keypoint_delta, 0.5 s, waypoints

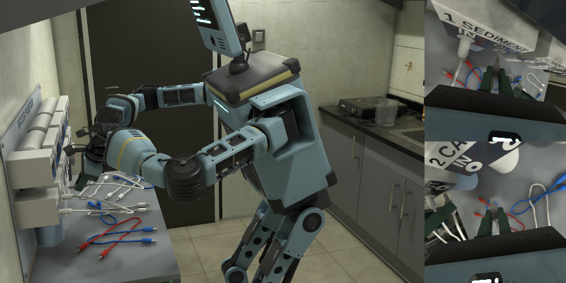R -404 565 1348, -25 91 -34, -14 31 94, 14. L -421 545 1242, -52 84 18, -24 -34 91, 14. Base. Camera 1532, 0 31 95, 100 1 0

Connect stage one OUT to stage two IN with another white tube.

R472492498479491498479484472 L500500500504504487498494513
